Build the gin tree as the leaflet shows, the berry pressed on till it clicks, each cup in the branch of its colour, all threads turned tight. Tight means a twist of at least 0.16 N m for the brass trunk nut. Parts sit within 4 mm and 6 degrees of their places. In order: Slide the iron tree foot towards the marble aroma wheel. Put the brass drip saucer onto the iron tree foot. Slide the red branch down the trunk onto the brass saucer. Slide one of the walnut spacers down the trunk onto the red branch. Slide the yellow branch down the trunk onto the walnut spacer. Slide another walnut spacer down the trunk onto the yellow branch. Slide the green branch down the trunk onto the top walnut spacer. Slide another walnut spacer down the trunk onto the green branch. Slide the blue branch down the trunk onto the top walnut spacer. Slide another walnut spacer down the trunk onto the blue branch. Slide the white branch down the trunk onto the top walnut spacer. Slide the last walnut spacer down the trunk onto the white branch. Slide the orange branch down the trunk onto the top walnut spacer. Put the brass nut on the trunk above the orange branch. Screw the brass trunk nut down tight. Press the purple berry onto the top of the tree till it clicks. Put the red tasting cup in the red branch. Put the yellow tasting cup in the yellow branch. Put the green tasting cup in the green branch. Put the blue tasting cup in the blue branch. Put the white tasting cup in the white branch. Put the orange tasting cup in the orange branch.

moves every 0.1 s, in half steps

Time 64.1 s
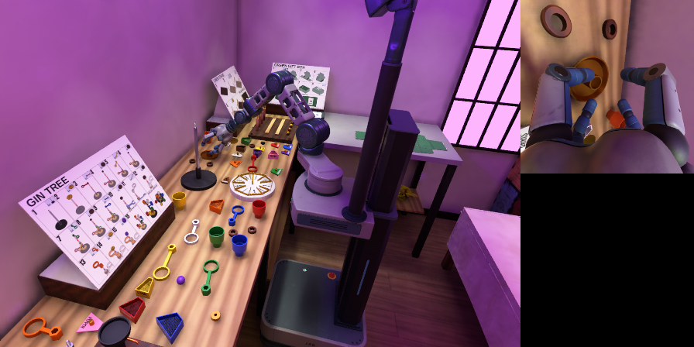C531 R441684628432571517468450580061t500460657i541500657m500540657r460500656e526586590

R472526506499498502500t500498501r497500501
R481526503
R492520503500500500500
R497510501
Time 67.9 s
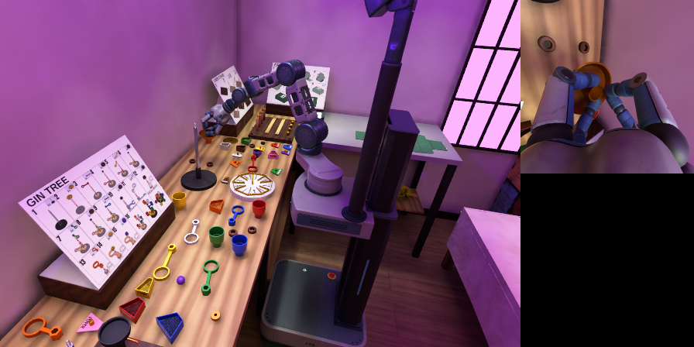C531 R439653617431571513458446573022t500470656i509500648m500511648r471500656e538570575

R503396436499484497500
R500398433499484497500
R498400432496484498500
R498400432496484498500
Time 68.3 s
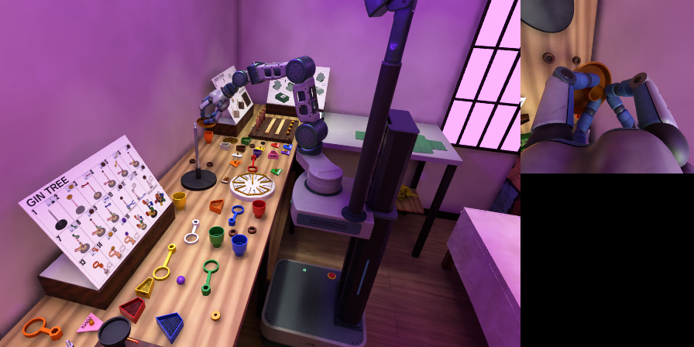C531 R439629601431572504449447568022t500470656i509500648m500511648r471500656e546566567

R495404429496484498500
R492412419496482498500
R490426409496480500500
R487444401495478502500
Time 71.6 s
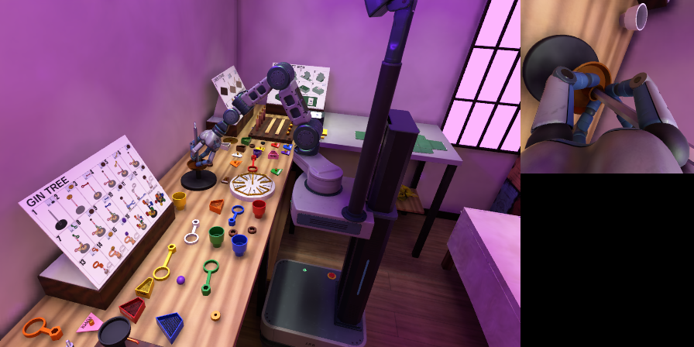C531 R432669563435573480430453554022t500470656i509500648m500511648r471500656e525573566

Rr532497481
Rr532497481
Rr532497481
R501502498r532497482
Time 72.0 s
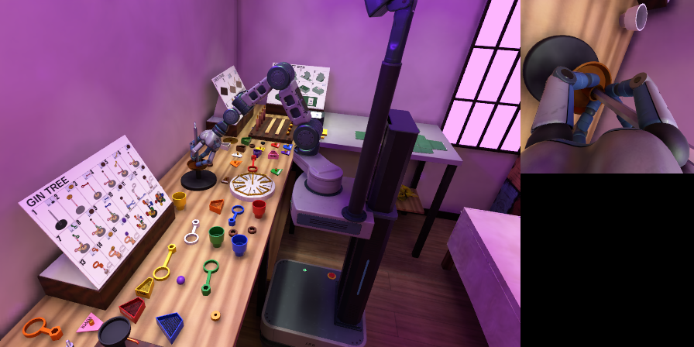C531 R432669563435573480430453554022t500470656i509500648m500511648r471500656e526573566

R503510499r532497482
R503516499r532497482
R503516499r532497482
R500518500r532497481
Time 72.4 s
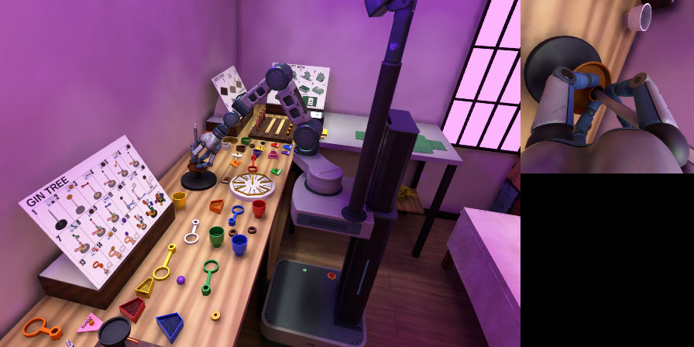C531 R433673562435573480430453554022t500470656i509500648m500511648r471500656e524574567

R500524500r532496481
R500530500r532496481
R502536501r532496481
R503538499r532496481
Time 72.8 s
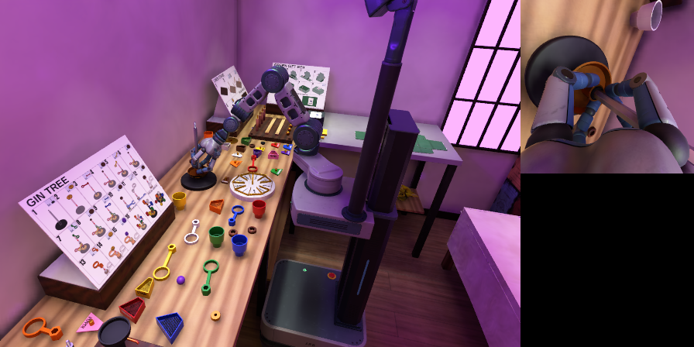C531 R433680563435573480430453554022t500470656i509500648m500511648r471500656e520577568

R502534501r532496481
R500526500r532496481
R502522501r532496482
R503516499r532496481
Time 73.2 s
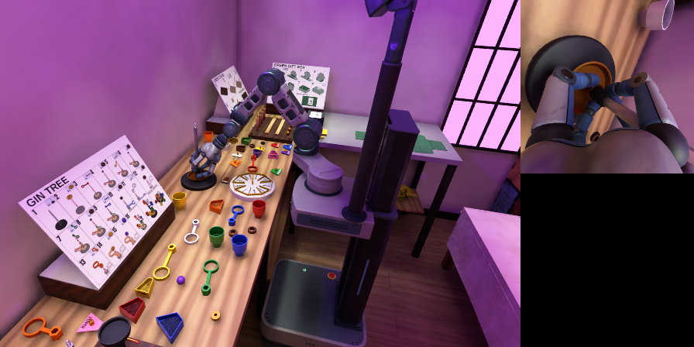C531 R432685562435573480430453554022t500470656i510500648m500510648r471500656e516580569

R504506500r532496481
Rt501520492r532496481
Rt501520492r532496481
Rt501520492r532496481
R502502501t500516494i492500495m500493495r525497487
Rt500505498i497500498m500497498r509499496
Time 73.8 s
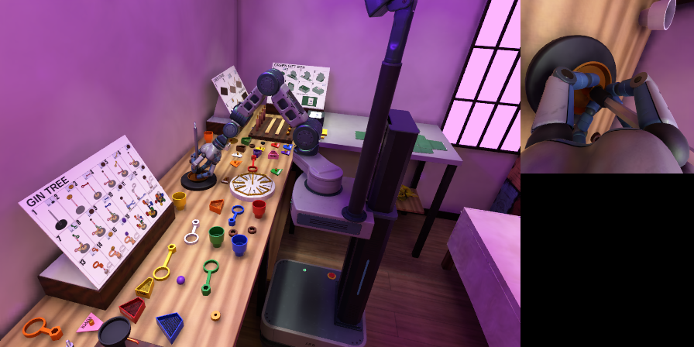C531 R432685562435574480430453554022t500469656i510500648m500511648r471500656e516580569

Rt500499500i501500500m500501500r499500500
Rt500497500i503500500m500503500r497500500
Rt500495500i505500501m500505501r496500500
Rt500488501i521500506m500520506r488500501
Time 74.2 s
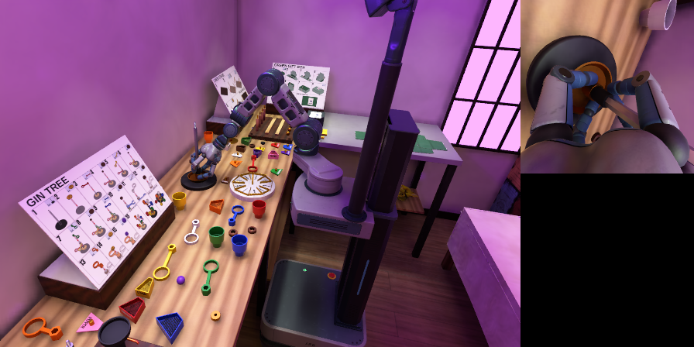C531 R433686562435574480430453554031t500465656i514500649m500515649r467500656e516580569

Rt500486501i527500507m500523507r486500501
Rt500493501i524500506m500522506r492500501
Rt500499501i514500504m500514504
Ri507500502m500508502r499500501
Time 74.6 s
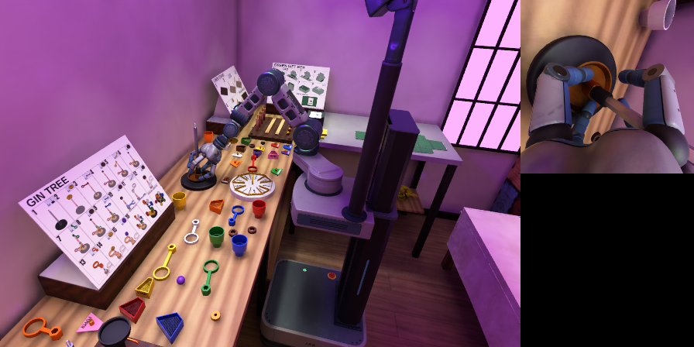C531 R433685563435573480430453554063t500456657i539500657m500538657r458500657e516580569

R502502501t500501500m500505501
R514500504t500501500
R529496508
R550488516i501500500
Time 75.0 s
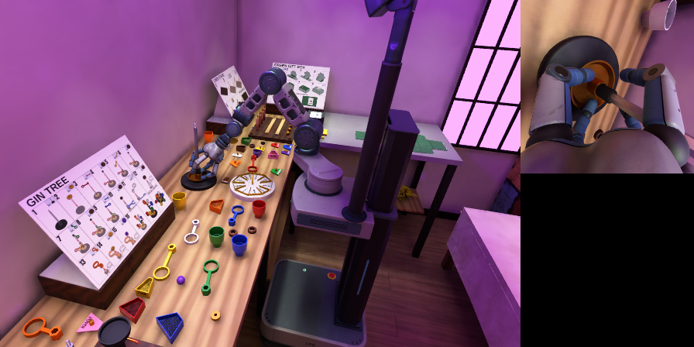C531 R437685563435573480430453554064t500458657i541500657m500542657r460500657e518579570

R566486523500502496500e558480511
R585486535501506483500r496500501
R598488545501510470500t500497500r494500501
R597486549502512464500t500499500r498500500
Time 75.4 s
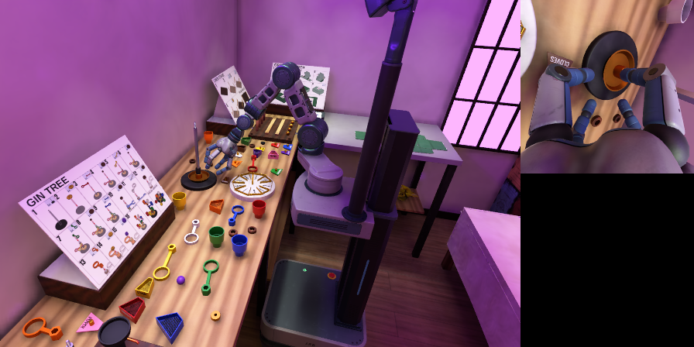C531 R455682571445582483427463557066t500457657i542500657m500542657r456500658e531573571

R598488551502514458500r501500499
R599488554505516457500
R597490553504516458500r501500500
R598490551506516459500
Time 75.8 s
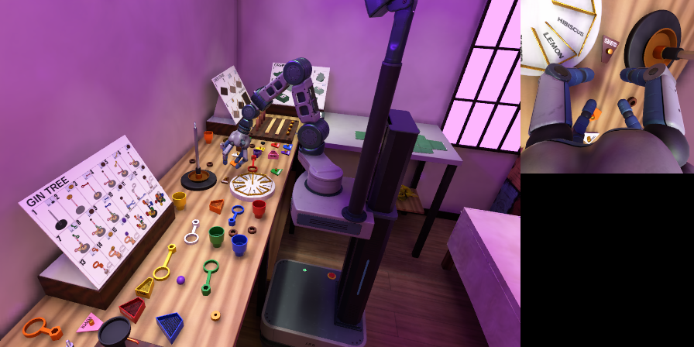C531 R476680582470595490426483565066t500457657i542500657m500542657r457500657e542568569

R597490553509516458500
R592490549510516461500
R581492544508516464500
R561494532507512473500
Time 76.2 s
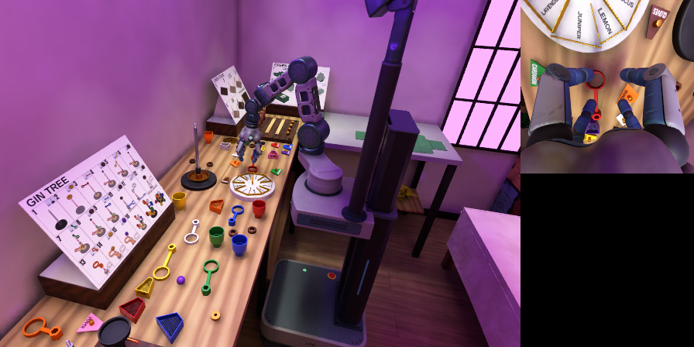C531 R496678592494600498431498572066t500457657i542500657m500542657r457500657e547566567

R539496521506508481500
R520498510
hold
hold
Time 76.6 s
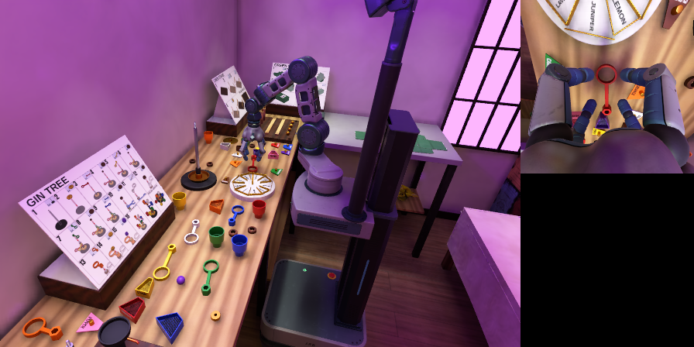C531 R499678594500600500433500574066t500457657i542500657m500542657r457500657e547566567

hold
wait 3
R499502502
hold
hold
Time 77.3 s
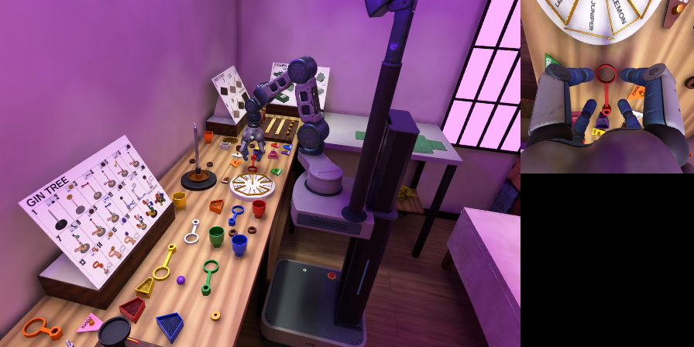C531 R499678594500600500433500574066t500457657i542500657m500542657r457500657e547566567

hold
R500510500
R500524500
R501544498
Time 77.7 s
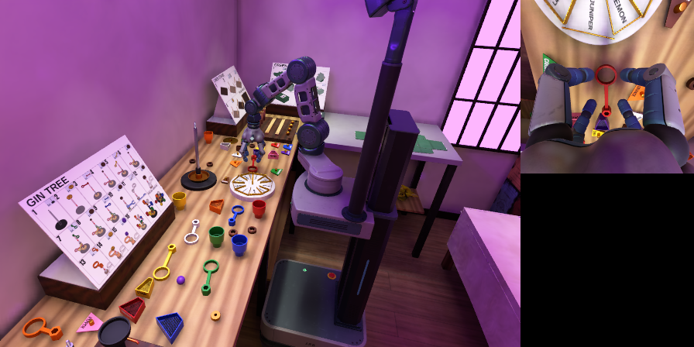C531 R499680594500600500433500574066t500457657i542500657m500542657r457500657e545567568

R503560499
R502560501
R502550501502498501500
R500534500
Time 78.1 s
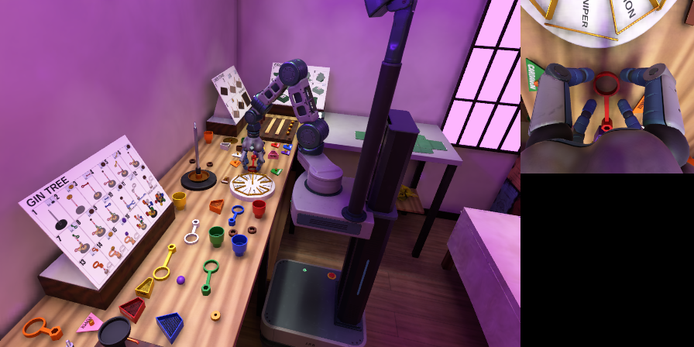C531 R500693594500600500432500574066t500457657i542500657m500542657r457500657e537570572

R501520498
R500508500500500500500
R500502500
hold
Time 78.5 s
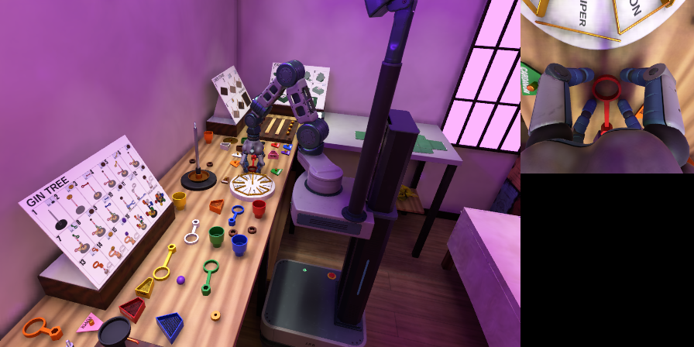C531 R500695594500600500432500573066t500457657i542500657m500542657r457500657e536571573

hold
Rt500512500i489500500m500489500r512500500
hold
Rt500505500i496500500m500496500r504500500
Rt500507497i488500496m500488496r512500496
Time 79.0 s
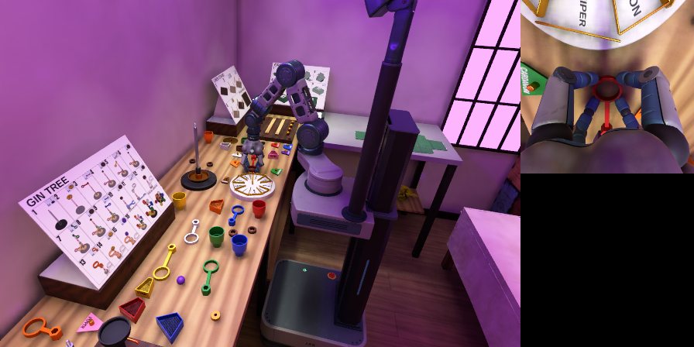C531 R500695594500600500432500573048t500467658i534500657m500534657r466500658e536571573

Rt500516493i475500489m500475489r525500489
Rt500524489i464500482m500464482r537500481
R500494500i465500482m500465482
R500482500
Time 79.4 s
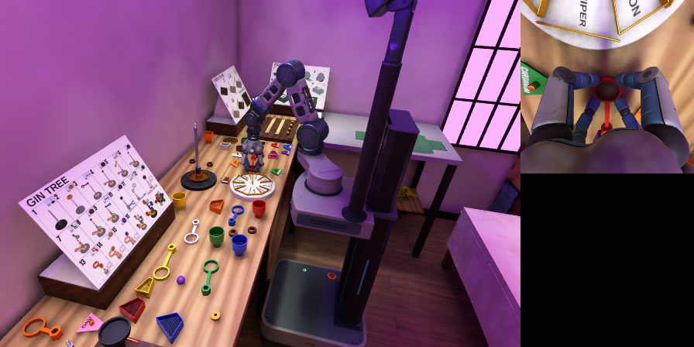C531 R500695594500600500432500573044t500469656i531500656m500532656r469500657e536571573

R498460495
R495436487e543478475
R483422469500502500500e543476464
R468420446e534478455
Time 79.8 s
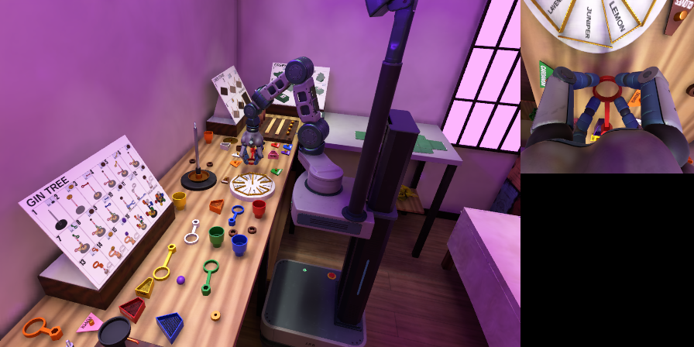C531 R497681590500600500433500574044t500469656i531500656m500532656r469500657e543567568

R452424428501504498500
R447424424
R443424429500502500500
R439422434498502499500
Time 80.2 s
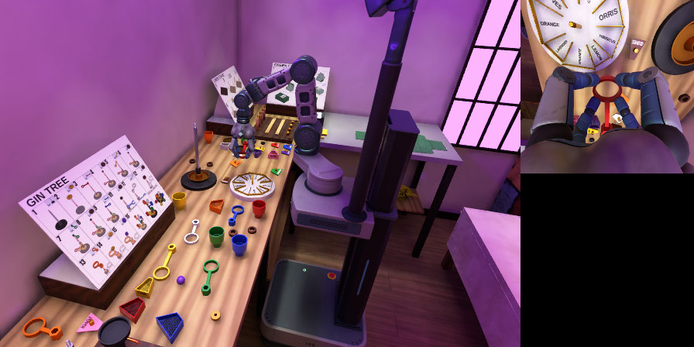C531 R486665575500600501434499575044t500469656i531500656m500532656r469500657e547564558

R435420436498504499500
R434420440
R434420445500502500500
R432420446500502500500
